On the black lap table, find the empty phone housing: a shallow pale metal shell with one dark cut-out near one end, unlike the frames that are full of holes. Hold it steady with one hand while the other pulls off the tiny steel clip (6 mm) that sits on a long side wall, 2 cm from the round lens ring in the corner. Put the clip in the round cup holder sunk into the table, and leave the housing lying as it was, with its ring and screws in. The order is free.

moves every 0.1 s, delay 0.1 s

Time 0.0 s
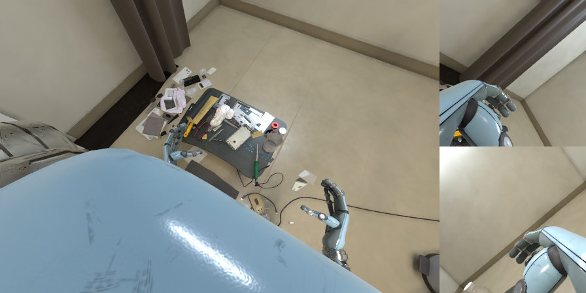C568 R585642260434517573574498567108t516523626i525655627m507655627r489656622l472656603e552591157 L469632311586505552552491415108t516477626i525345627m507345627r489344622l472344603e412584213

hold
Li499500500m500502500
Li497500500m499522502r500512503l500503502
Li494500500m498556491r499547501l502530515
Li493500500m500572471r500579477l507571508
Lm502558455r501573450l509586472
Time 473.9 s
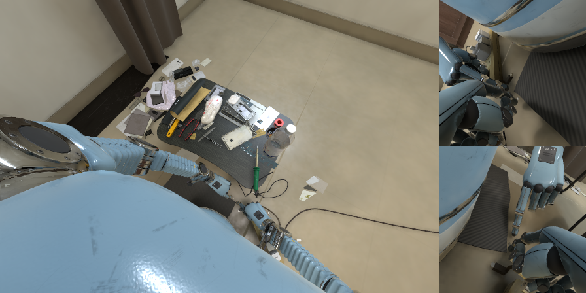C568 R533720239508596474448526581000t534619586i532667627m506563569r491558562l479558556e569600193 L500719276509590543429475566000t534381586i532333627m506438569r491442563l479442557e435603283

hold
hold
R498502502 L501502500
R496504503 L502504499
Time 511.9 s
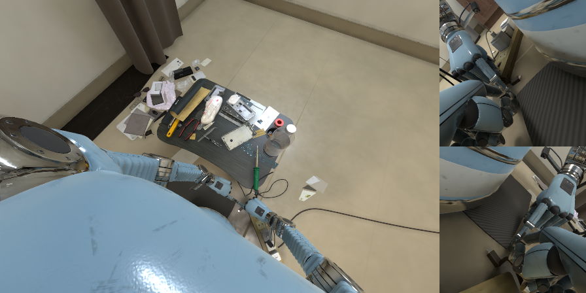C568 R536726247517599500420514558000t534619586i532667627m506563569r491558562l479558556e558606207 L501726269497598518414488549000t534381586i532334627m506438569r491442563l479442557e448608274

Ri500503498
hold
hold
R499499501
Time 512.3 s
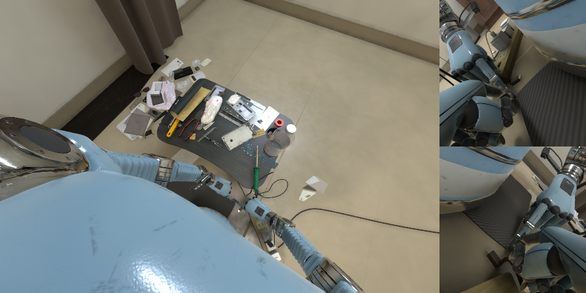C568 R536726247517599500420514558000t534619586i531666627m506563569r491558562l479558556e558606207 L501726269497598518414488549000t534381586i531334627m506438569r491442563l479442557e448608273

L502499499i501496498
R499499501
R499498501i501504497 L501498500
hold
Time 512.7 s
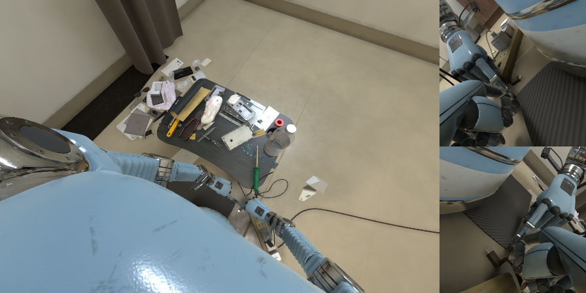C568 R536726247517599500419514558000t534619586i531666628m506563569r491558562l479558556e559605206 L502726269497598518414488549000t534381586i532334628m506438569r491442563l479442557e448608274

R499498501i501505497 L501498499
R499497501 L501497499
R499497501 L501497499
R498497501 L501497499i500496497
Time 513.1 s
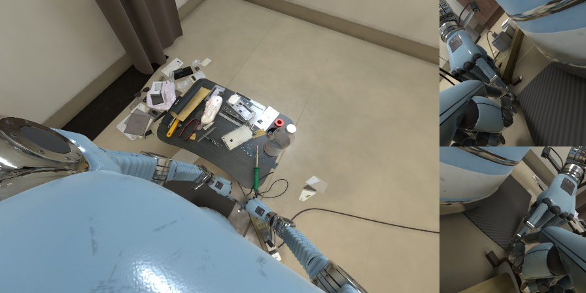C568 R536725247517599500420514558000t534619586i532666627m506563569r491558562l479558556e560605205 L502725269497598518414488549000t534381586i532333628m506438569r491442563l479442557e446607275

R499497501 L501497499
R499496501 L501496499
R499496501 L501496499
R499496501 L501496500
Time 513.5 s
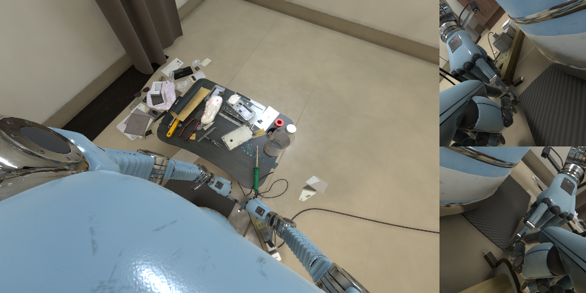C568 R536724247517599500420514558000t534619586i532667627m506563569r491558562l479558556e562604204 L502724269497598518414488549000t534381586i532334627m506438569r491442563l479442557e444607276

R499496501 L502496500
R499496501
R498497501 L501497500
Ri501505497
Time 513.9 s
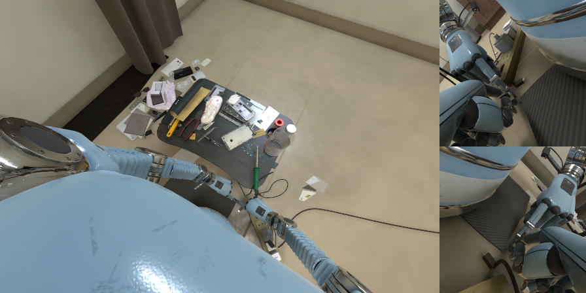C568 R537722247517598500420514558000t534619586i532667627m506563569r491558562l479558556e564603203 L502723270497598518414488549000t534381586i532333627m506438569r491442563l479442557e442606277

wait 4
Li499495497
hold
hold
Ri501504497 L502499499
Li500496497
hold
hold
R499498501501500501500 L501498499
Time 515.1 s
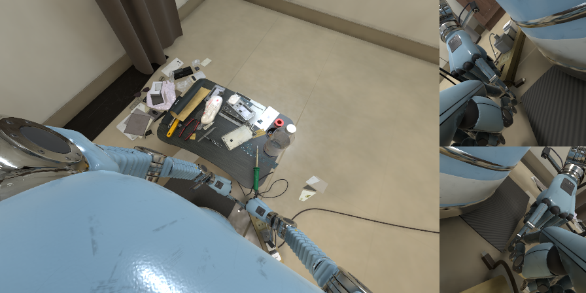C568 R536722247517599500420514558000t534619586i532666627m506563569r491558562l479558556e564603203 L502723270497598518414488550000t534381586i531333627m506438569r491442563l479442557e442606278

R499496500 L501496499499500499500
R499495500501500501500 L501495498499500498500
R499495500502500502500 L500494499499500498500
R498494500 L500494499498500498500
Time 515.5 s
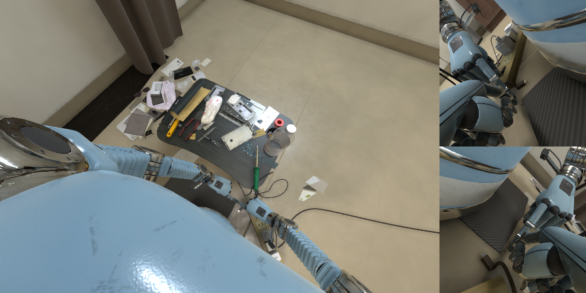C568 R537721247516599501419512558000t534619586i532667627m506563569r491558562l479558556e565602201 L501721269498598517414489550000t534381586i531333627m506438569r491442563l479442557e440606278

R499494499501499502500i500505497 L500494498498500498500i501496498
R499495499501499502500 L500495498499500498500
R498496500501500502500 L500496499499500498500
hold
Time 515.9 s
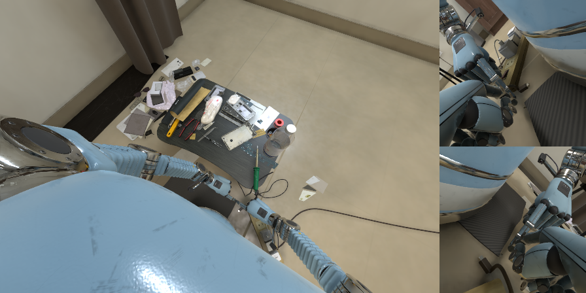C568 R536719246514599503419510557000t534619586i532667627m506563569r491558562l479558556e567602200 L501719269500599516414492550000t534381586i532333627m506438569r491442563l479442557e438605279

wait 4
Li501495497
Ri501504497
hold
R499499501 L501499498
Li500496497
hold
hold
hold
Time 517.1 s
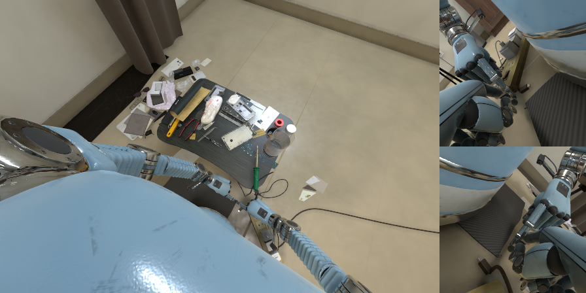C568 R536719246513599503419509558000t534619586i532667627m506563569r491558562l479558556e567601199 L501719269501599515414493550000t534381586i532333627m506438569r491442563l479442557e437605279

Ri500504498
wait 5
R499500501501500501500 L501500499499500499500
R499501500502500502500 L500501499499500497500
R499502500502500503500 L500502500498501497500
R500502501502500503500 L500502500498501497500
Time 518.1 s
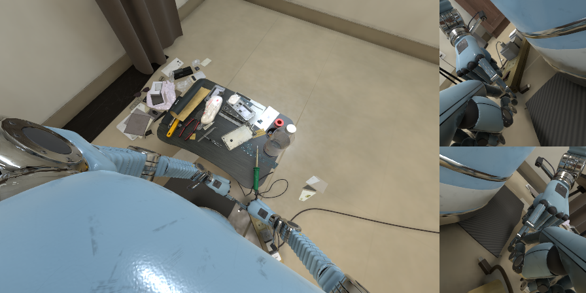C568 R536719246511599504418507558000t534619586i532667627m506563569r491558562l479558556e566602200 L501719269503599514414495550000t534381586i532333627m506438569r491442563l479442557e438606278

R500501502502500502500
R499500501 L501500499499500499500i500496498
Ri500505497 L501499499
hold
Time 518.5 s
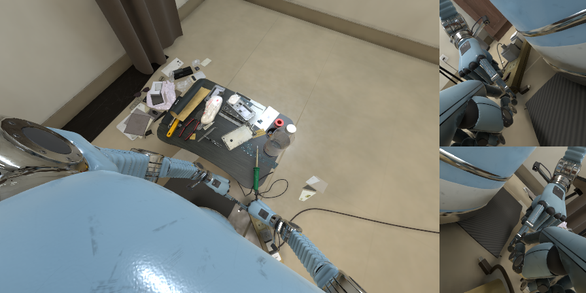C568 R537720246509599506418504557000t534619586i532667627m506563569r491558562l479558556e563603201 L501720269505599513414498551000t534381586i532333627m506438569r491442563l479442557e440606277

Li501496497
Ri500504497
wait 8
Li501496497
Ri500503498
hold
hold
R498499500499502500500 L501499498500498500500
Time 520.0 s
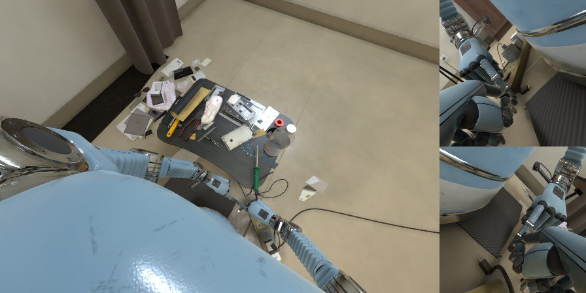C568 R536720246509599506418504557000t534619586i532667627m506563569r491558562l479558556e563603201 L501720269505599513414498551000t534381586i532333627m506438569r491442563l479442557e440606277

R497498499499504499500 L500498496501496502500
R497498498498506497500 L499498495502494503500
R496498498498507497500 L499498495502493503500
L499498496i501496498
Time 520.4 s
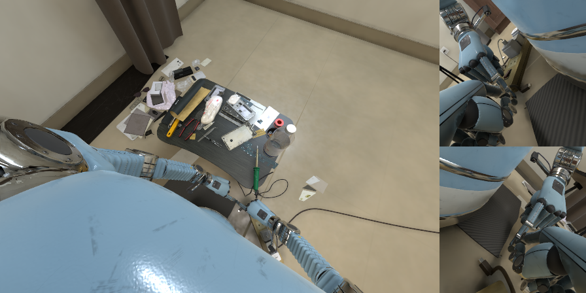C568 R536719245512599503422508562000t534619586i532666627m506563569r491558562l479558556e565602198 L500719268501599515411494545000t534381586i532333627m506438569r491442563l479442557e436606276

Ri501504498
R499499501500501500500
hold
hold
